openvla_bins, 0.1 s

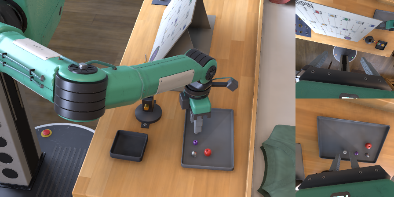R 135 69 1371, 4 72 69, 18 68 -71, 30. L -6 -390 1380, 3 72 70, -16 69 -70, 110. Camera 1901, -3 -72 -70

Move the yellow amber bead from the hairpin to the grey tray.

122 115 120 128 128 128 69 128 128 128 128 128 128 255
